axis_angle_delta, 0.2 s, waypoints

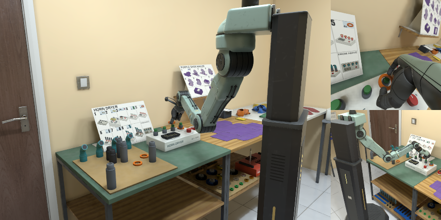R 659 -463 133, 29 15 -94, 40 -91 -2, 27, tips 23 25 130, 22 88 130, 8 54 76, -13 51 68. Base. Camera -232 968 584, 54 -82 -21, -84 -55 -2

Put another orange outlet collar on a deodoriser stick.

position: 0.6 -2.4 -0.4; rotation: -0.43 0.07 -0.90 1.1; gripper: 1.2; thumb: 0.1 2.3 -0.8; index: 0.4 -2.3 -0.9; middle: 0.0 0.0 0.0; ring: 0.0 -0.1 0.1
base: 0.0 0.0 0.0
